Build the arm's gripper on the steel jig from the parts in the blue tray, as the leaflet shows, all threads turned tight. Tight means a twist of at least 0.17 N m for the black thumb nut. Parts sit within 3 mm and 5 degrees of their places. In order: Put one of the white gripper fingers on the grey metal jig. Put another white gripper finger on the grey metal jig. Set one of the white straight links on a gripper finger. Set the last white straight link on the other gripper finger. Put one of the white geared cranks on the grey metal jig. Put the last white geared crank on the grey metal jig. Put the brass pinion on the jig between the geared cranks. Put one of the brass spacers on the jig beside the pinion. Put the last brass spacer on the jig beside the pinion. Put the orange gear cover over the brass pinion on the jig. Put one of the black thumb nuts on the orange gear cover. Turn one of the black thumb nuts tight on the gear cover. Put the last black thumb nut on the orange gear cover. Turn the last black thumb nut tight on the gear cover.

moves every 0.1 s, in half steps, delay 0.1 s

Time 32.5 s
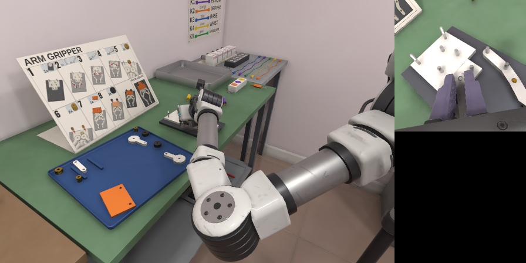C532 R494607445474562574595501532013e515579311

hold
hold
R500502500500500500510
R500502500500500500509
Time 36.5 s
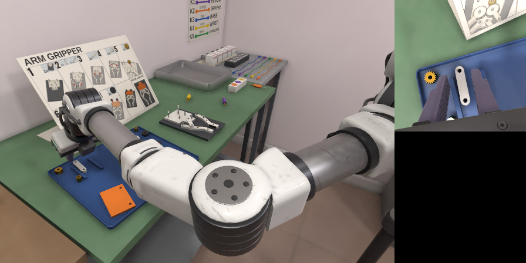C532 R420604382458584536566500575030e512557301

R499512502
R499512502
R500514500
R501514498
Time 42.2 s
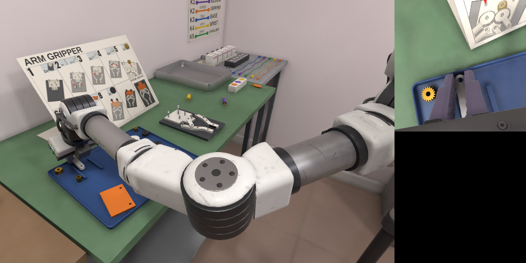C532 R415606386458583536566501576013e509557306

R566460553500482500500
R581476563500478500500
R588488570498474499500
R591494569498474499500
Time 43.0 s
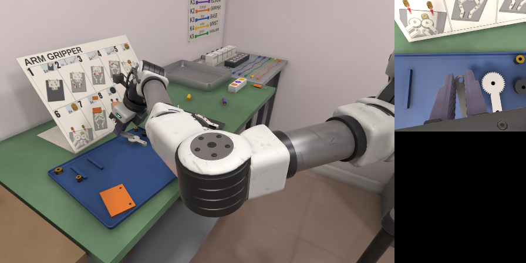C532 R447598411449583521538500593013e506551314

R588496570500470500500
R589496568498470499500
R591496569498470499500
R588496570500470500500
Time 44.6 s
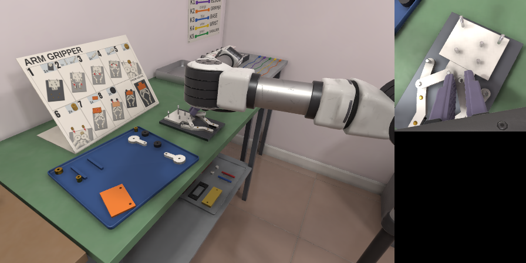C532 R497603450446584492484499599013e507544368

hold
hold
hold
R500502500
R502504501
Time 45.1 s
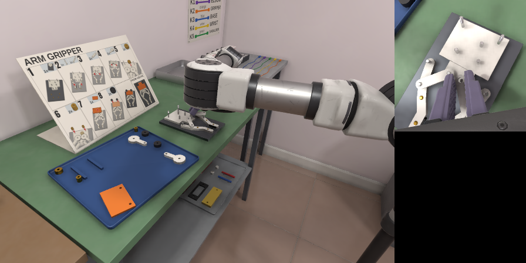C532 R497603450446584492484499599013e506544368

R502506501
R500508500
R500510500
R500510500
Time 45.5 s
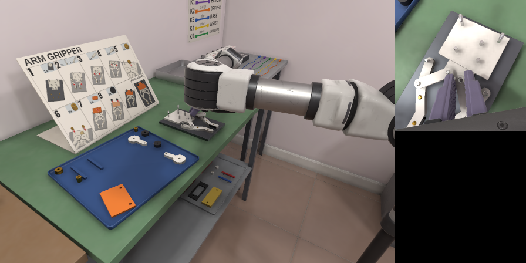C532 R497604450446584492484499599013e507545368

R500510500
R500508500
R500508500
R500508500
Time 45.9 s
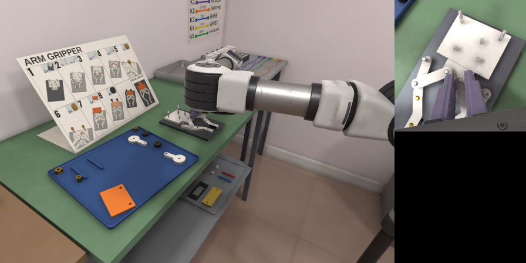C532 R497606450446584492484499599013e507546368

R500508500
hold
hold
R500502500500500500510
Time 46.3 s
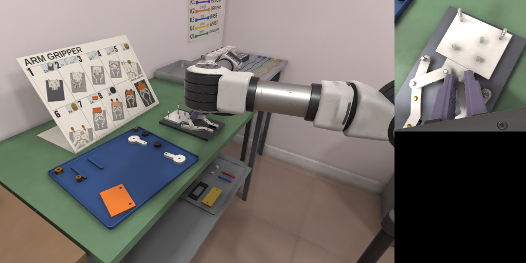C532 R497607450446584492484499599013e507546368

R500502500500500500509
hold
hold
hold
hold
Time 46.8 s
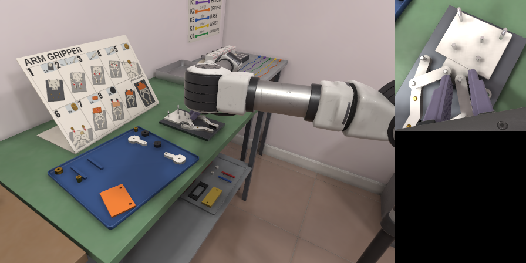C532 R497607450446584492484499599022e507546368

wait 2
R500484500
R495466497500502500508
R474454478499512504500
R449458457498522511500
R430472440497530515500
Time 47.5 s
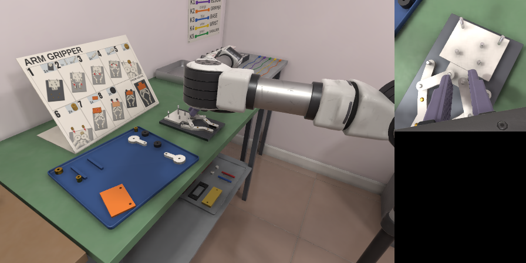C532 R494601447444582495489499599022e505541361

R423486435499534516500
R423496435501536517500
R425498436502536518500
R426502437504534519500
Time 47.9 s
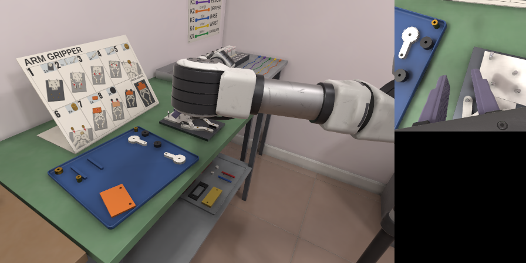C532 R479598435435575509513500599030e502537339

R426504437505534518500
R428508438506534516500
R430510440505532515500e522498390
R439516448506528513500e523504414
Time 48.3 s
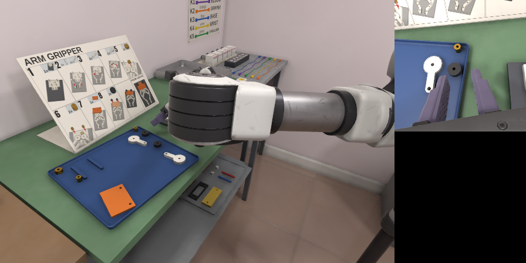C532 R464599422430566527536500593030e505536317

R449520457505522511500
R468524472504514505500
R483522486502508504500
R493516496
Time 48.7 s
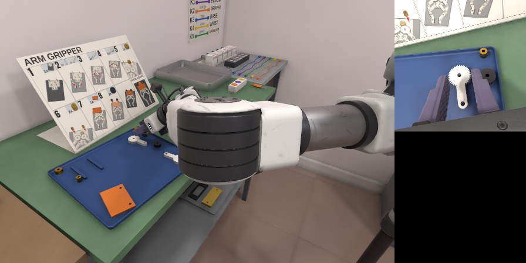C532 R455603414431561538549500587030e508539307

hold
hold
hold
R500506500
R500514500
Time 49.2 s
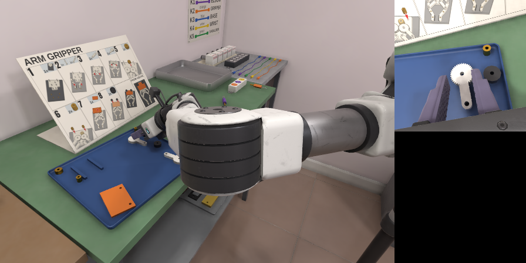C532 R455604414430560539549501587030e508540307

R500524500
R499526502
R499524502
R500518500e496508502
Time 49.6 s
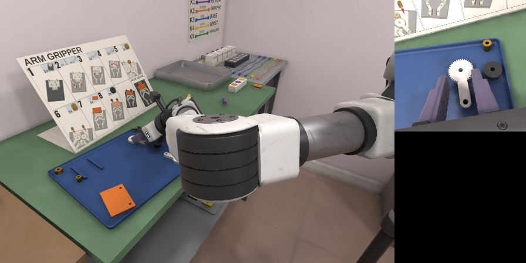C532 R455609414430560539549501587030e508544307

hold
hold
hold
R498500499500502500470
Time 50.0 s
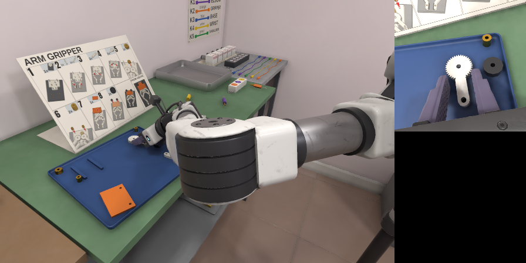C532 R455611414430560539549501587030e507544307

hold
R500500500500500500500
hold
hold
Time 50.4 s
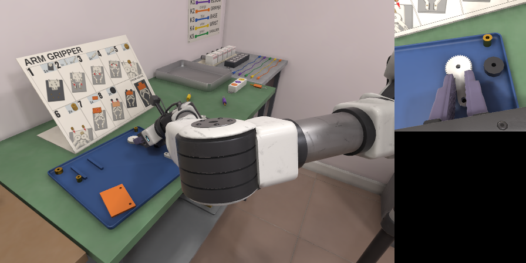C532 R455611414431560539550501587013e508544307

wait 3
R500484500
R501466503500502500500
R515448514500512500500
R534446529500524500500e504448498
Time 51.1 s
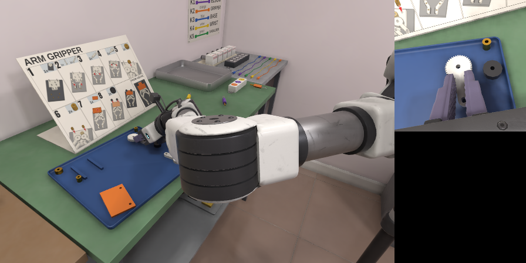C532 R455606414431560540550501586013e508540306

R550456545500532500500e503450499
R559472553500538500500e501462506
R562484555500540500500e500474512
R560488554500540500500e500472512
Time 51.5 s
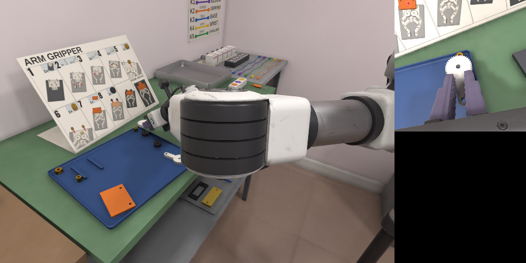C532 R465599423442560554569501573013e508532307

R560492551500540500500e498472518
R558494550501540498500e497472522
R557498552501538498500e496470528
R557502552500536500500
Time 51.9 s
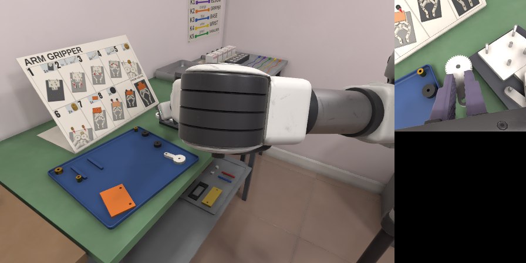C532 R477597434459560568586501551013e508526312

R551510546500532500500
R544516539500526500500
R528524523500518500500
R516524513500510500500
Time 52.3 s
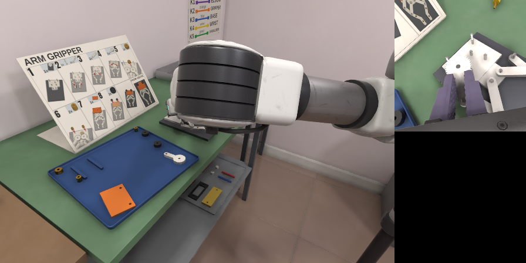C532 R487599443474561575595502532013e506526318

R505516503
hold
hold
R500500500
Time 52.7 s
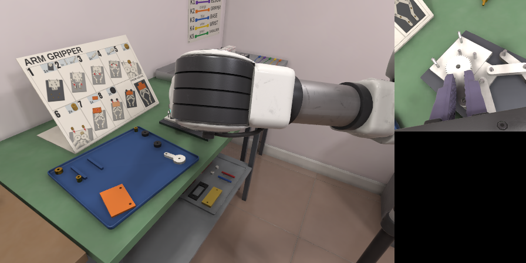C532 R488602444476561576596502529013e506527318

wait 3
R499504502498500499500
R499506502
R499508502
R500510500
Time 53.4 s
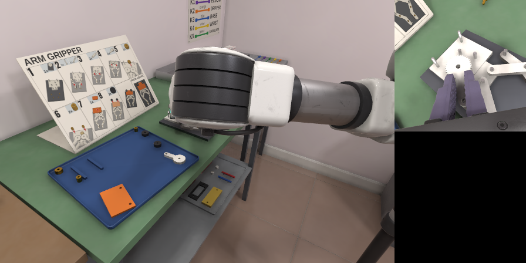C532 R488603444476561575596501529013e505527319

R500510500
R498510499
R498510499
R500512500e498508499
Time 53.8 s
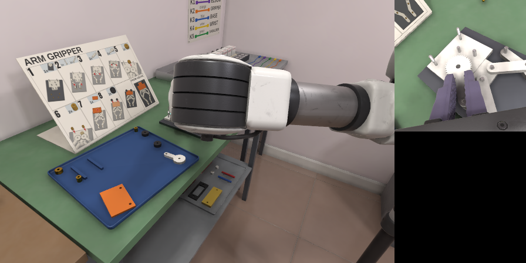C532 R488605444476561575596501529013e505530319

R500512500e498508499
R500508500e499506502
Re500502500
hold
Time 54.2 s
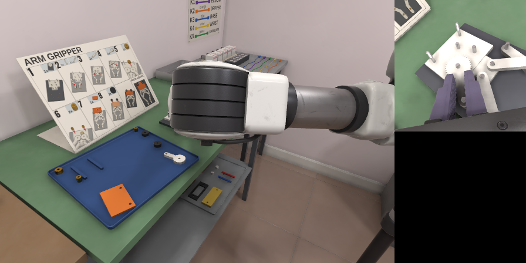C532 R488607444476561575596501529013e505531319

hold
hold
R500502500500500500510
R500502500500500500504
hold
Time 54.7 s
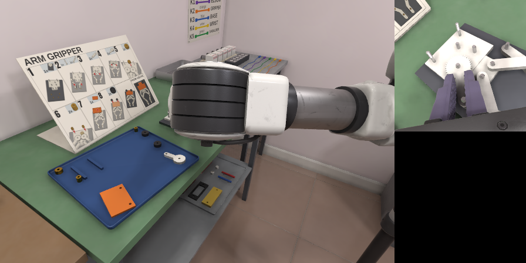C532 R488607444476561576596501529013e505531319

hold
hold
hold
hold
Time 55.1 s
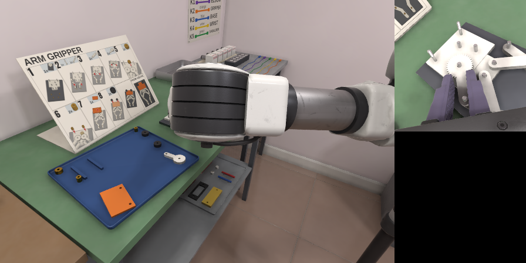C532 R487607444476561575595501530017e505531319

hold
hold
R502484501
R499466497498498499513
R496458481491492496500
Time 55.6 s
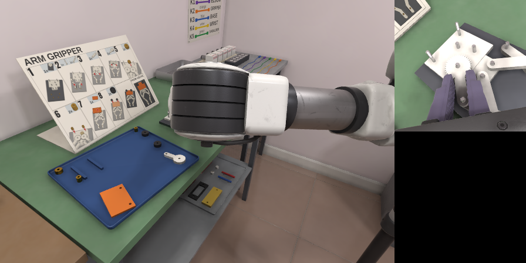C532 R488605444476561575596501530017e505528319

R496464462481484492500e518418505
R494476448475478491500e521424502
R495486442473474490500e520438499
R493494441473474487500e517452499
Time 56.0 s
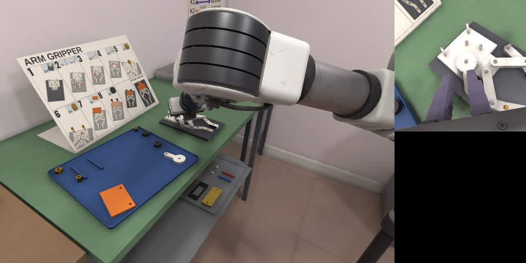C532 R487599436471571564591501541030e509513319

R496498445472474484500e512470500
R496502445473474482500e508486496
R495504446475474484500e503500492
R495504446476474482500e499510487
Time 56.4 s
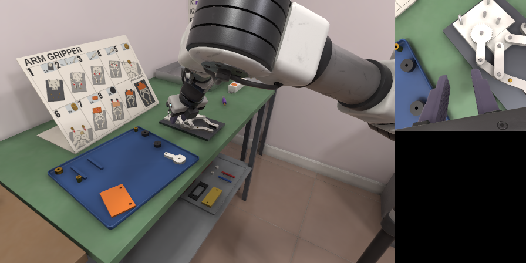C532 R486598424469584544582500557030e511509318

R495504449476474482500e494520487
R496506447477474480500e493528488
R495506446478474479500e493528488
R495506446479474477500e496518492
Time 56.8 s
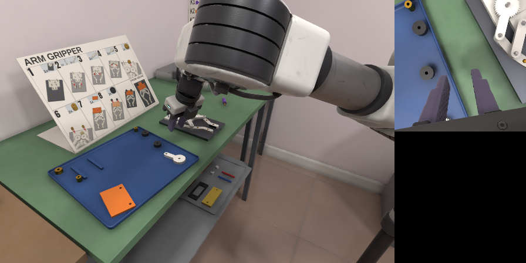C532 R485599414475594525571500571030e510514315

R495508446479474477500e498508496
R495512446481476478500
R496516447484476477500
R496520452486480481500
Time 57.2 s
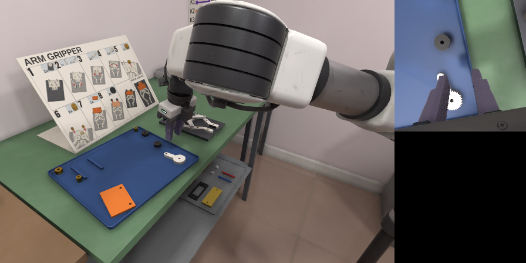C532 R484601403488599509557500582030e510516314

R496522462489484483500
R498522475492488487500
R499518487496492492500
R501512496498496496500
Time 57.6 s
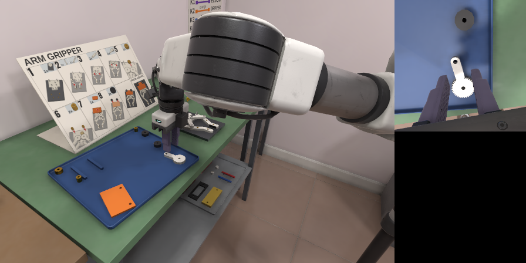C532 R483606396498600501548500588030e509518313

R500504500498498499500
R500500500
hold
hold
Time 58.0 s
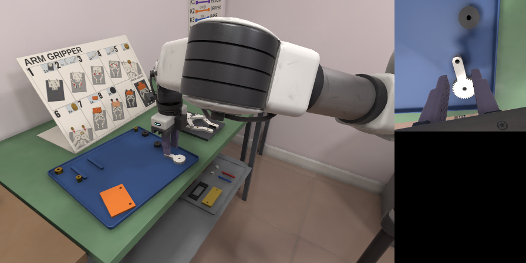C532 R483606396499600500546500589030e509519314

R500508500
R500516500
R499524502
R499526502
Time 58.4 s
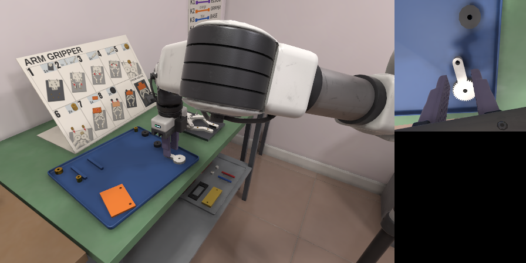C532 R483609396499600500547501588030e508520314

R500524500
R500518500
R500510500
hold
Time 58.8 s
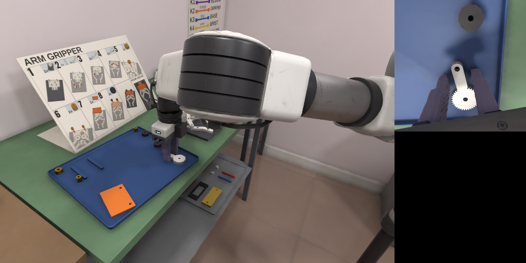C532 R483613396499600500547501588030e508522315

hold
R500500500500500500470
hold
hold
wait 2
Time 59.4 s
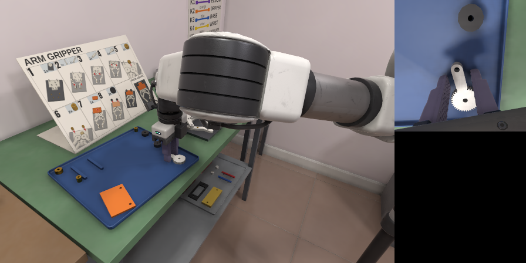C532 R483613396499600500547501588015e508522315

hold
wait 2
R500482500
R499464502500502500500
R502454511500516500500
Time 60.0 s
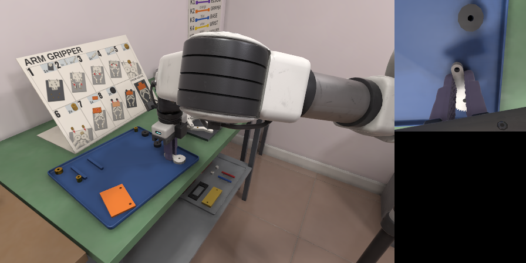C532 R483611396499600500547500588013e508520314

R506458523500532500500
R510468540500544500500
R510478547500550500500
R512486551501552498500
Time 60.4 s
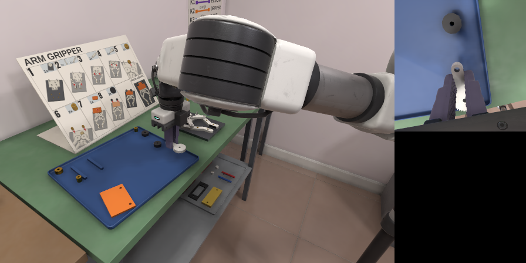C532 R485603401499600500566501576013e507519319

R513488549501552498500
R513492547500552500500
R513492547500554500500
R511496545500554500500
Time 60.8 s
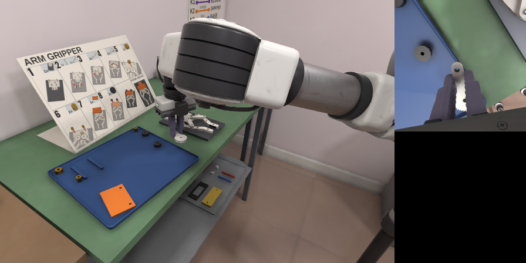C532 R487601411499600500588501547013e505521326

R509496544500552500500
R510496543500552500500
R510496543500552500500
R510496543500552500500
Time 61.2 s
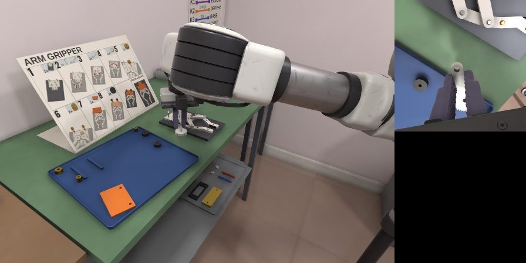C532 R489600420500600500599500511013e504523334

R510496543500552500500
R511496541500554500500
R511498541502554501500
R510498543502552501500
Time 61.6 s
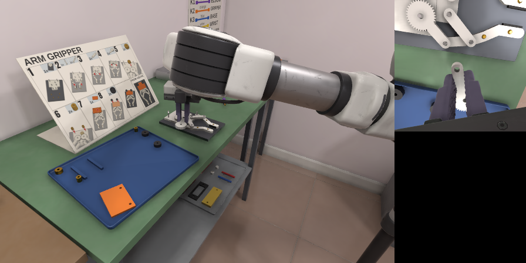C532 R491599428499600500597501474013e504525341

R510498543500552500500
R510498543500552500500
R510498543500554500500
R511500545500554500500
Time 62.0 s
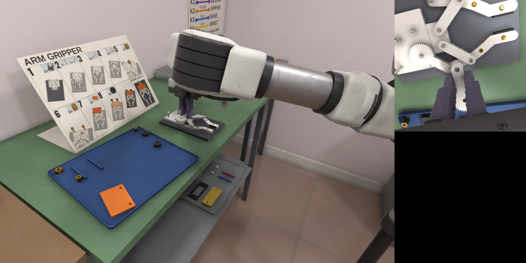C532 R494599437499600500581501441013e504528349

R511500545500552500500
R511502548502552501500
R511502548502552501500
R513506549502552501500
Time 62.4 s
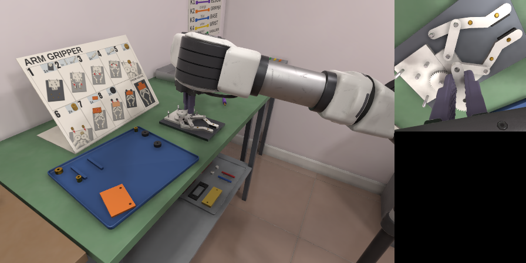C532 R496599447499600501554501416013e505530358

R511510548500548500500
R510514543500542500500
R508516532500534500500
R507518519502524501500
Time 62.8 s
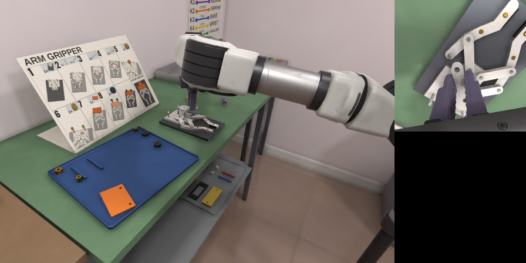C532 R498601456499600501525501403013e507533366

R503518509502514501500
R501514503
R499506502500502500500
R500500500
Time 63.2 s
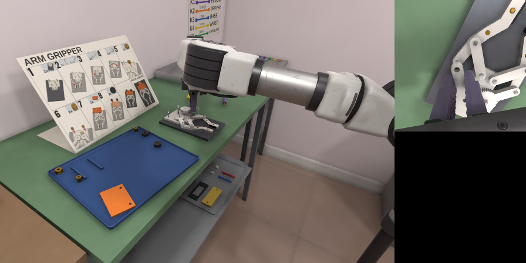C532 R499604457499600501516501401013e507535367

hold
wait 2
R500502500
R500504500
R498506499
